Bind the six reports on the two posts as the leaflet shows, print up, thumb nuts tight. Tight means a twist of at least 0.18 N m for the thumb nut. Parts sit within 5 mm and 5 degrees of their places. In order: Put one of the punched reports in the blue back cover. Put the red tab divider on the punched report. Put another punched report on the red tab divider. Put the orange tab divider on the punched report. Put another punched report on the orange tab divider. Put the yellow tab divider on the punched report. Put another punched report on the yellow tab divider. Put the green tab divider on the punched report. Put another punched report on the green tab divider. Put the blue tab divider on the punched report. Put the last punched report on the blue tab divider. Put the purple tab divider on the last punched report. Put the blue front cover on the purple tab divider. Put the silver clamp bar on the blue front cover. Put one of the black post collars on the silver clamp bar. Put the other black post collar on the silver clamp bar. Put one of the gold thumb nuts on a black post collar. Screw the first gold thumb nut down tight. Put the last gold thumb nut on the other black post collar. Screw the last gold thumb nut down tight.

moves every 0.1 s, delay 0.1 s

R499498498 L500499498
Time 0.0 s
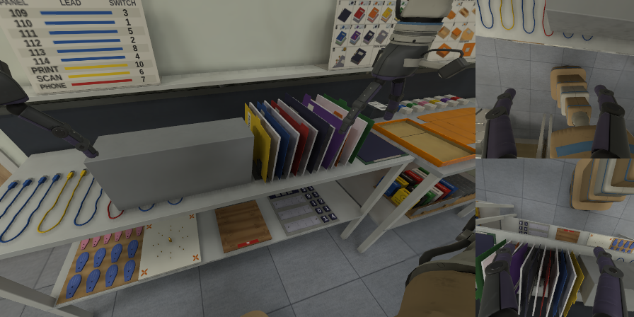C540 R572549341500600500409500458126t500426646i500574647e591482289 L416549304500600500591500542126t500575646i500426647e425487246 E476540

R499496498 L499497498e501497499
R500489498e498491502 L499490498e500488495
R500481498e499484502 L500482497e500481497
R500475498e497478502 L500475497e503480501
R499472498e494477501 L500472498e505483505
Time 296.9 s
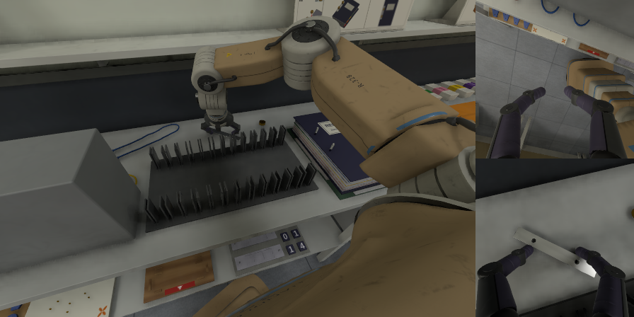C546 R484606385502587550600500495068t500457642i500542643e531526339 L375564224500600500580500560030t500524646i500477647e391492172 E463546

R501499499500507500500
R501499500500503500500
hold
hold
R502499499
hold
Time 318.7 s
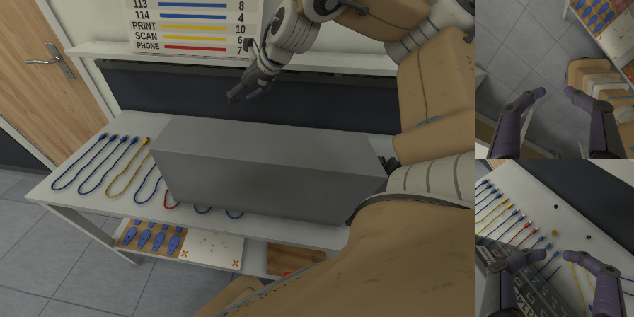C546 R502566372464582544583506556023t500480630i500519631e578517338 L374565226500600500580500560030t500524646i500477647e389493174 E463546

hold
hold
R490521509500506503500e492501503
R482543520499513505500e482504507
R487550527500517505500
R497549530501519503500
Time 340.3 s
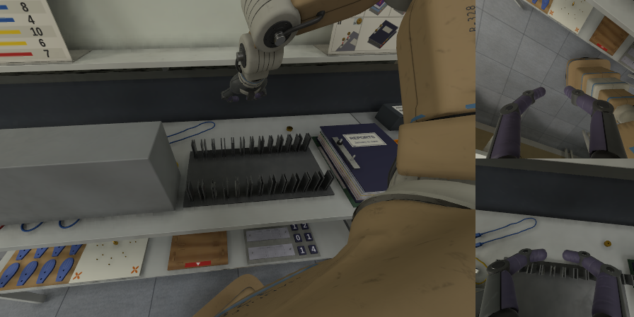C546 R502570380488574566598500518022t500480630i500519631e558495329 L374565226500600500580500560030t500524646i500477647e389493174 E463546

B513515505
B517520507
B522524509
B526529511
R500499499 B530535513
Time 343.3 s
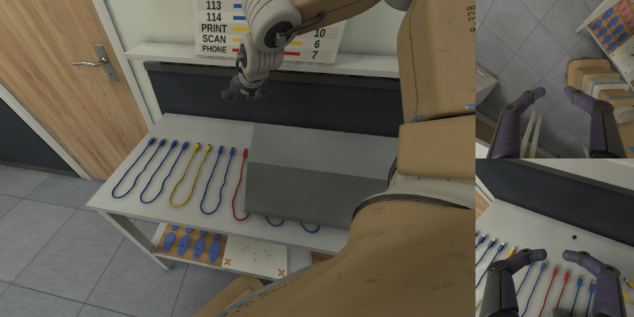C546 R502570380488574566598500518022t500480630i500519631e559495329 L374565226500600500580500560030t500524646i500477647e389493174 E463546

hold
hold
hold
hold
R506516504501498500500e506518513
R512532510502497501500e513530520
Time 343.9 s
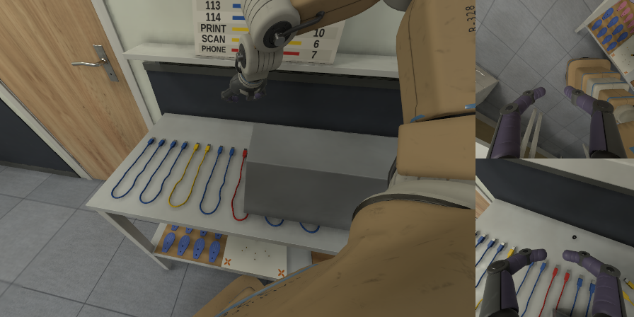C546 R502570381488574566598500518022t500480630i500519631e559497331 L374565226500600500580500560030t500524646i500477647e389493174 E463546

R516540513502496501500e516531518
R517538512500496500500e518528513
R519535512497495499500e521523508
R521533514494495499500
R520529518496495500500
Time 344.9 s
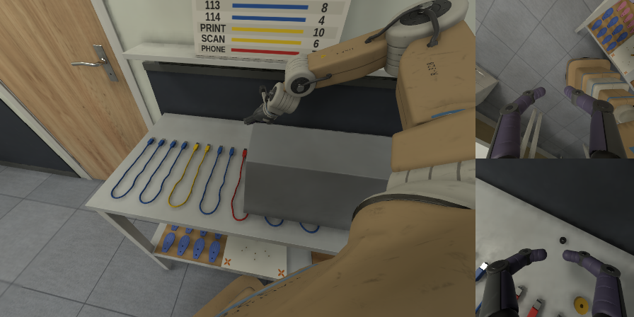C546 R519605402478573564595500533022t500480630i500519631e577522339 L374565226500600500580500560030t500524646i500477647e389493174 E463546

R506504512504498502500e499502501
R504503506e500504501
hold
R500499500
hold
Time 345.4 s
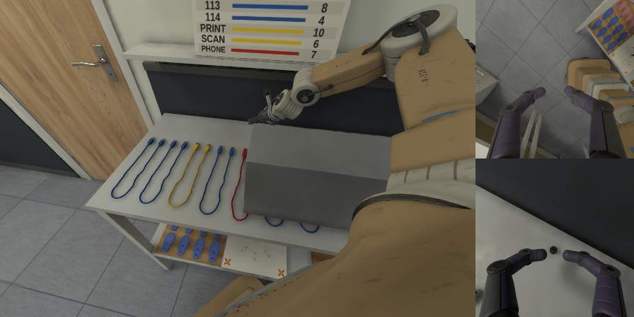C546 R521608407475570567594500534022t500480630i500519631e578523339 L374565226500600500580500560030t500524646i500477647e389493174 E463546

R500498499
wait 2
R499498498
hold
R499498498
hold
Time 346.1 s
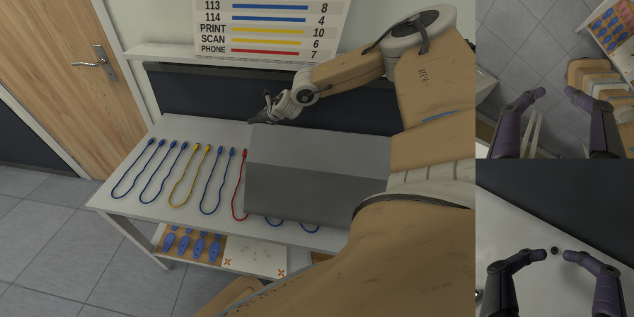C546 R521608407475570567594500535022t500480630i500519631e578523339 L374565226500600500580500560030t500524646i500477647e389493174 E463546

hold
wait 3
R499508505
R497517511e478506508
R496520512501500500500
R497517509
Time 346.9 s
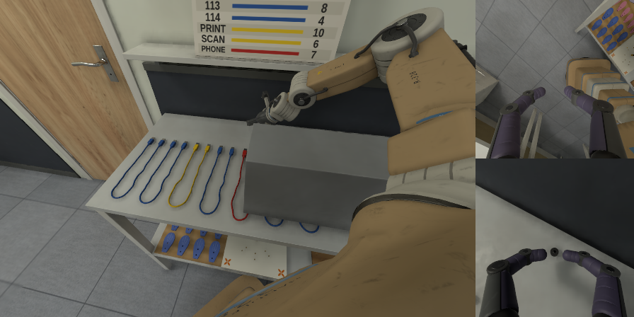C546 R519613410475570567594500534022t500480630i500519631e571525342 L374565226500600500580500560030t500524646i500477647e389493174 E463546

R499514504
R500511500e490506503
R501507499e488502503
R501504500e490501502
Re494501501
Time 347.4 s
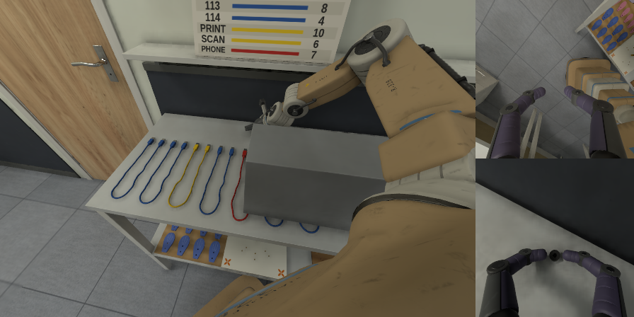C546 R519620412475569568594500534022t500480630i500519631e566528343 L374565226500600500580500560030t500524646i500477647e389493174 E463546

hold
hold
Rt500505500i500495500
hold
Rt500505500i500495500
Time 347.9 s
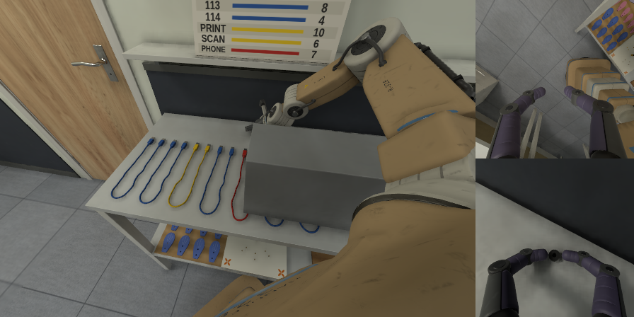C546 R519620413475569568594500534016t500484630i500516631e566527343 L374565226500600500580500560030t500524646i500477647e389493174 E463546

Rt500503500i500495500
Rt500503500i500495500
Rt500499499i500499499
Rt500501498i500495497
Rt500504496i500492494
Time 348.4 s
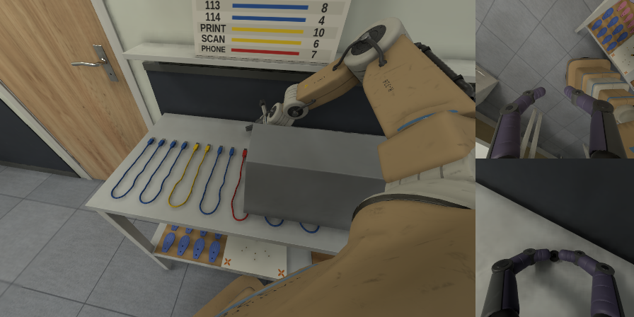C546 R519620413475569568594500534011t500485630i500513631e566527343 L374565226500600500580500560030t500524646i500477647e389493174 E463546

Rt500506496i500491494
Ri500491495
Rt500507497i500490495
hold
hold
R500493498
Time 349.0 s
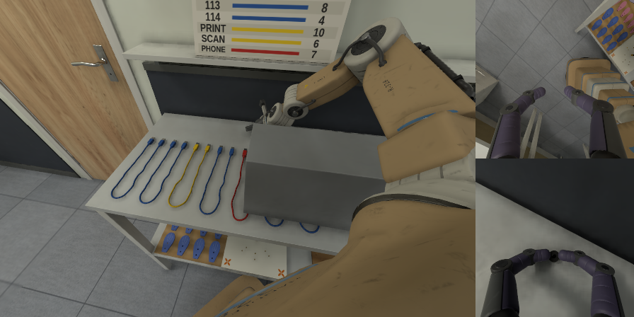C546 R519620413475569568594500534011t500486630i500513631e566527343 L374565226500600500580500560030t500524646i500477647e389493174 E463546

R501487497
R502480494
R503476491
R503478491
R503483492
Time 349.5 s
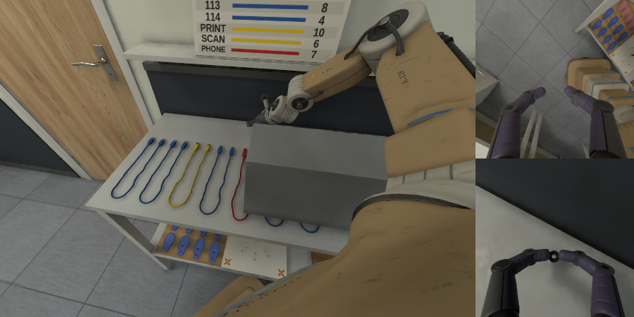C546 R520612410475569568594500535011t500486630i500513631e570522341 L374565226500600500580500560030t500524646i500477647e389493174 E463546

R502491495
R501496498
hold
hold
R495492484494504505500
R490486469489508510500
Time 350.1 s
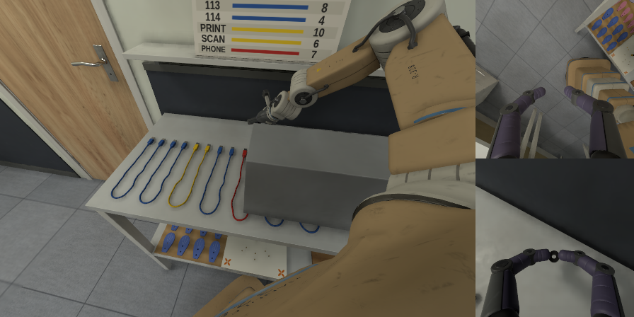C546 R520609408475570567594501534011t500486630i500513631e573518339 L374565226500600500580500560030t500524646i500477647e389493174 E463546

R486480465490508511500
R483476469493506511500
R482473474496505510500
R481470478499503510500
R480467482502501510500e506494495
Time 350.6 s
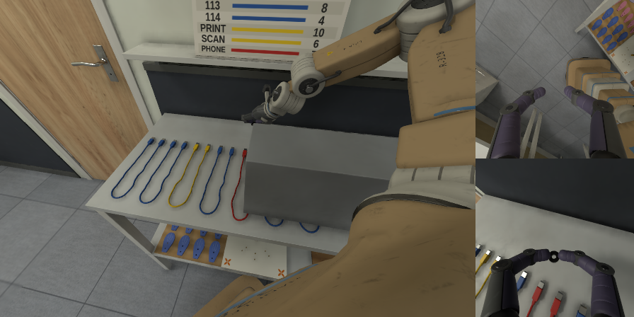C546 R511597392468572561595524521011t500486630i500513631e577511335 L374565226500600500580500560030t500524646i500477647e389493174 E463546

R480466485505500510500e506494495
R481465487507499509500
R481465487509498509500
R481464487510497509500
R482464488510497509500
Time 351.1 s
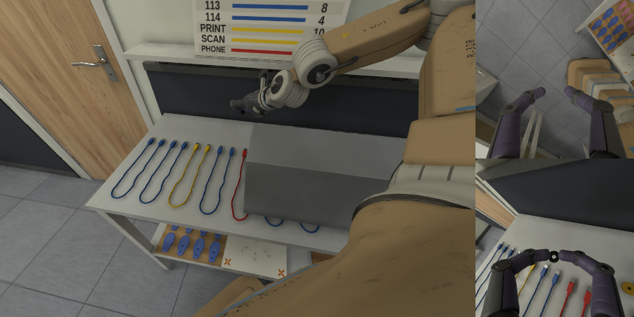C546 R501581385457560567590537525011t500486630i500513631e580508333 L374565226500600500580500560030t500524646i500477647e389493174 E463546

R484463488510497509500
R487464488511497509500
R488463487512498509500
R489463486512498509500
R489463485511498509500
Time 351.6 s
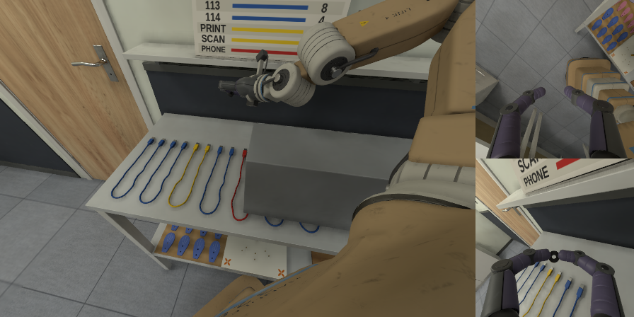C546 R492558378444535575580545539011t500486630i500513631e582504330 L374565226500600500580500560030t500524646i500477647e389493174 E463546

R490465487511498508500
R494478491507498505500
hold
hold
hold
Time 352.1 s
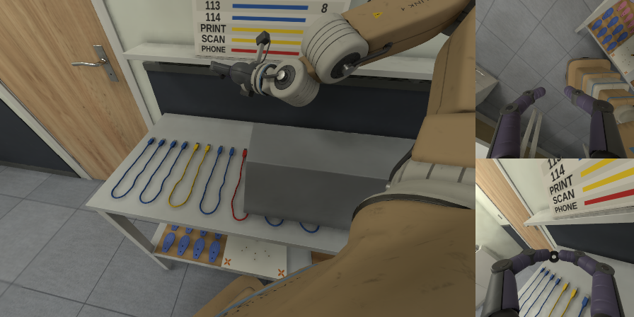C546 R488547374439520577574548547011t500486630i500513631e582502329 L374565226500600500580500560030t500524646i500477647e389493174 E463546

hold
hold
B499499499
B497496497
R501498499 B493492495
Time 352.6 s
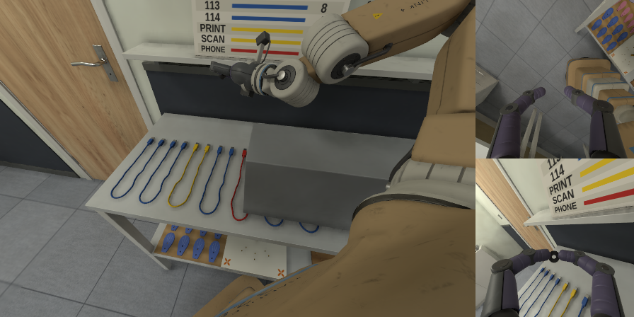C546 R488547374439520577574548547011t500486630i500513631e582503329 L374565226500600500580500560030t500524646i500477647e389493174 E463546

B489488492
B486483488
B482479485
B478476482
B476473480
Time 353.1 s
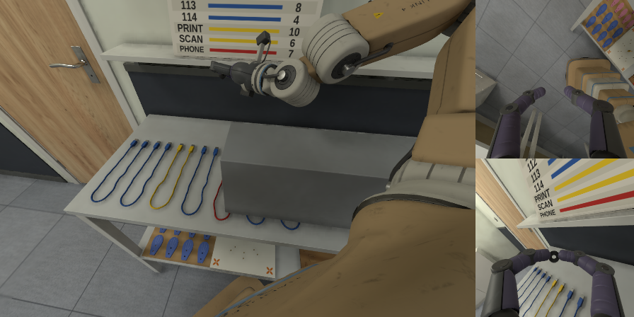C546 R488547374439520577574548547011t500486630i500513631e580503329 L374565226500600500580500560030t500524646i500477647e388493173 E463546

B473468478
B469464475
B465462473
B464460471
B462457469
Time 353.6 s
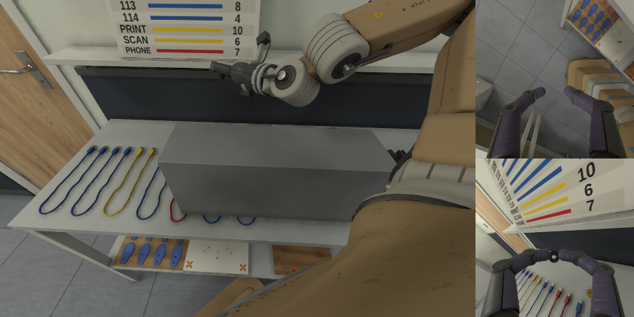C546 R488547374439520577574548547011t500486630i500513631e578503329 L374565225500600500580500560030t500524646i500477647e387493172 E463546

B460456468
B459454467
B458453466
B456451465
B455451465
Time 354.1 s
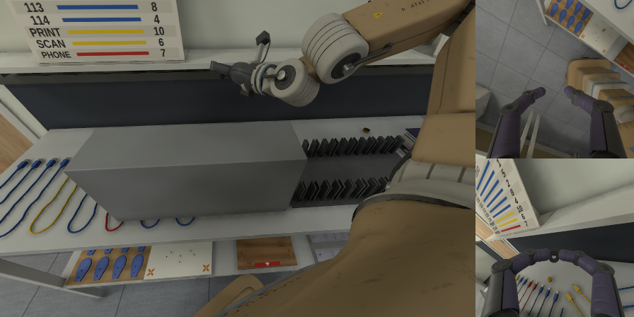C546 R488547374439520577574548547011t500486630i500513631e577503330 L374565226500600500580500560030t500524646i500477647e386493172 E463546

B455451464
B454450464
B456451465
B457452466
B458454467
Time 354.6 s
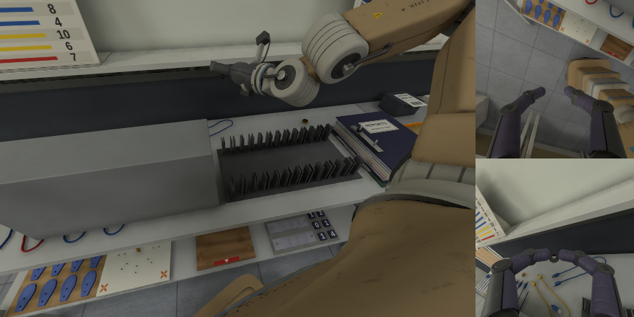C546 R488547374439520577574548547011t500486630i500513631e582503329 L374565226500600500580500560030t500524646i500477647e389493174 E463546

B459455467
B461456468
B463458470
B465461472
B468464474
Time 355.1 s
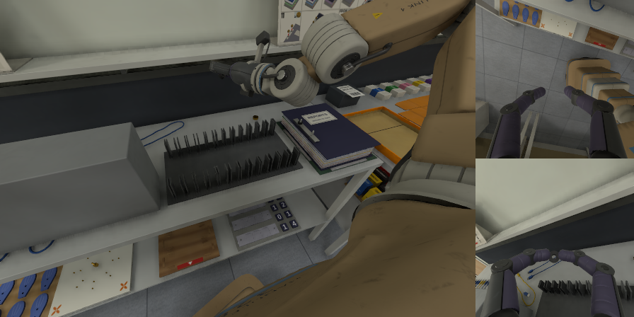C546 R488547374439520577574548547011t500486630i500513631e578503330 L374565226500600500580500560030t500524646i500477647e386493173 E463546

B471467477
B473470479
B477475482
B481478484
B485482487
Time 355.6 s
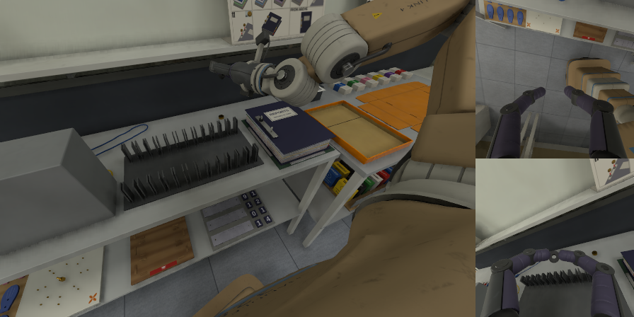C546 R488547374439520577574548547011t500486630i500513631e581503329 L374565226500600500580500560030t500524646i500477647e389493174 E463546

B488486491
B491490494
B495495496
hold
hold
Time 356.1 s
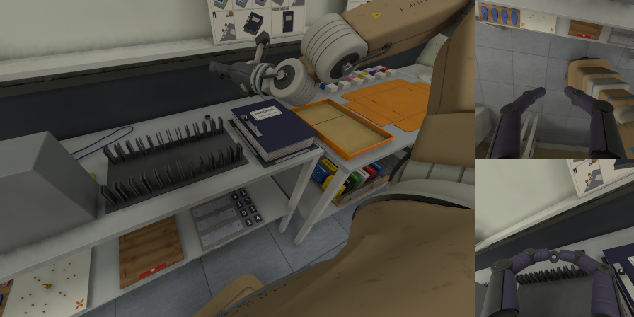C546 R488547374439520577574548547011t500486630i500513631e581503329 L374565226500600500580500560030t500524646i500477647e389493174 E463546

hold
hold
hold
R510511501498500495500
R518524504496500489500
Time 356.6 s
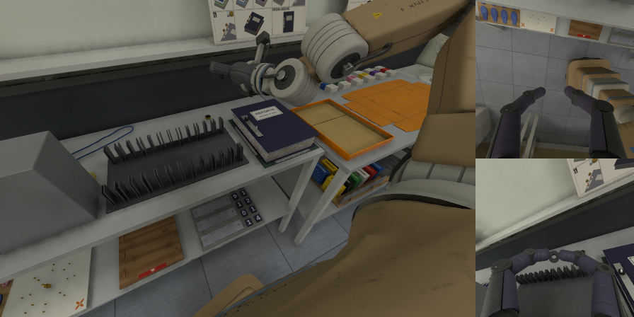C546 R490549374440523576576546546011t500486630i500513631e583503329 L374565226500600500580500560030t500524646i500477647e389493174 E463546

R521529505496499486500
R521529506496499487500
R521530506495500487500
R521530505495500486500
R520529505496499486500
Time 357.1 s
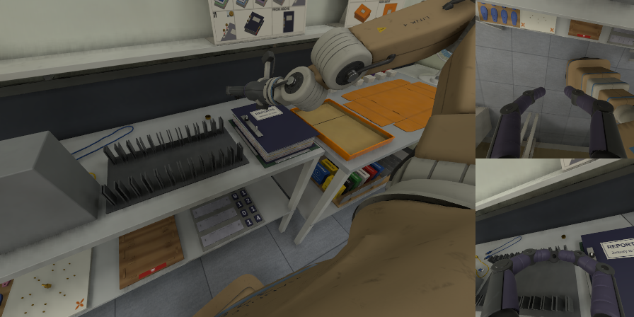C546 R501566378447543573585529544011t500486630i500513631e589509329 L374565226500600500580500560030t500524646i500477647e389493174 E463546

R521529505495500487500
R521529505495500487500
R520529505496500487500
R521530505496500486500
R520528505495499487500
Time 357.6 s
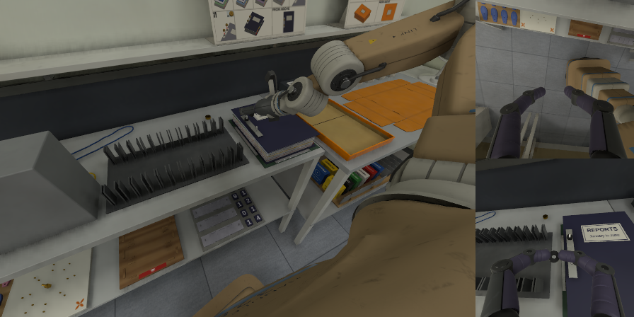C546 R512584381460560569589511543011t500486630i500513631e589511330 L374565226500600500580500560030t500524646i500477647e389493174 E463546

R517523504496499489500
R513518503497500492500
R508511501498500495500
R504505500499500497500
R502501500
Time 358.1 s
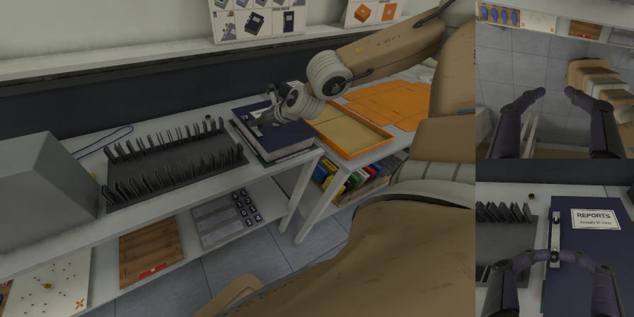C546 R518593382468569565590501544011t500486630i500513631e586511332 L374565226500600500580500560030t500524646i500477647e389493174 E463546

hold
R501498499
hold
Rt500507495i500490495
hold
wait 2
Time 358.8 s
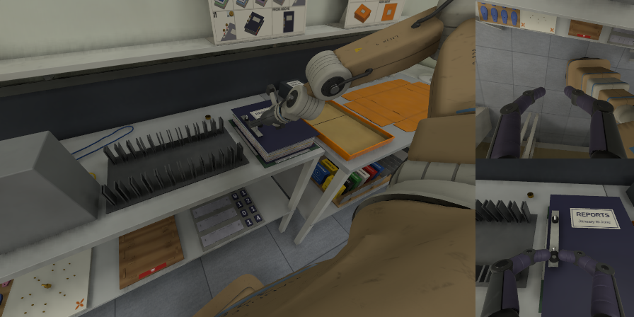C546 R518593383468569565590500544011t500486630i500513631e586511332 L374565226500600500580500560030t500524646i500477647e389493174 E463546

hold
hold
R502499499
hold
hold
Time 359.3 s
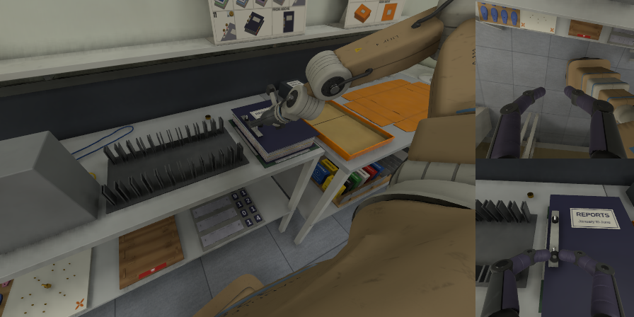C546 R518593383468569565590500544011t500486629i500513631e587512332 L374565226500600500580500560030t500524646i500477647e389493174 E463546

hold
R498500504500500499500
R495501509
R494502511
R495502509
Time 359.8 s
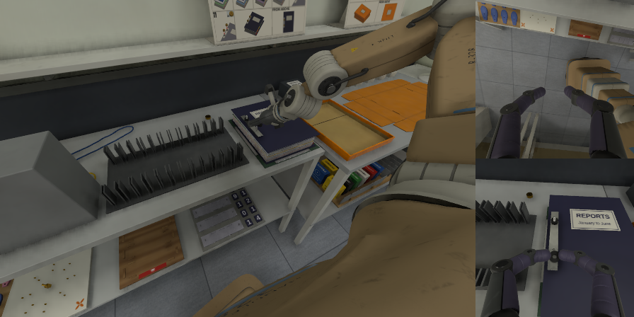C546 R517594385469569565590500544011t500486629i500513631e583511333 L374565226500600500580500560030t500524646i500477647e389493174 E463546

R498502506
R500502502
R501502499t500506497i500489494
hold
hold
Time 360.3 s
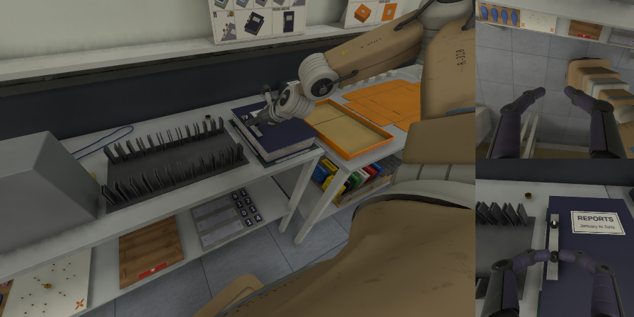C546 R516596388469569565590500544011t500486629i500513631e582512334 L374565226500600500580500560030t500524646i500477647e389493174 E463546

hold
R500499499
R500500499
R501501499
R501502499
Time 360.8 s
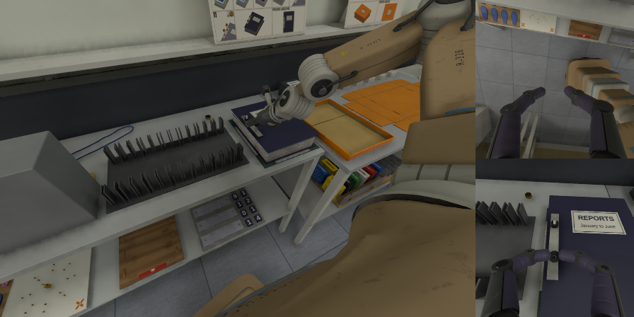C546 R516596388469569565590500544011t500486630i500513631e582512334 L374565226500600500580500560030t500524646i500477647e389493174 E463546

R501503499
R500502499
R501501499
hold
hold
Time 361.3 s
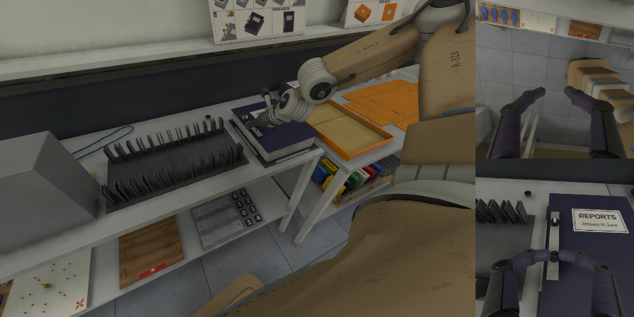C546 R516598388469569565590500544011t500486630i500513631e582513335 L374565226500600500580500560030t500524646i500477647e389493174 E463546

R501503499
R501507499
R501508499
R501505499500500501500
R501503499
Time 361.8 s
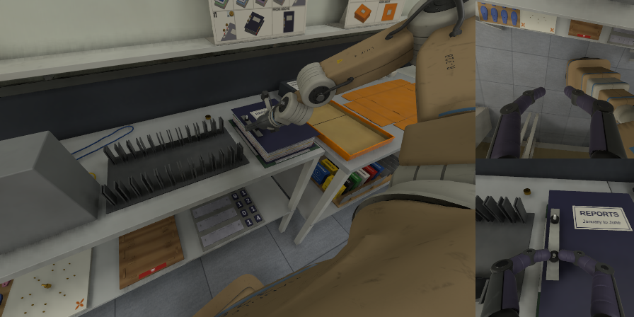C546 R516601388469569565590500544011t500486630i500513631e581515336 L374565226500600500580500560030t500524646i500477647e389493174 E463546

R501502499
hold
hold
hold
Rt500503498i500494497
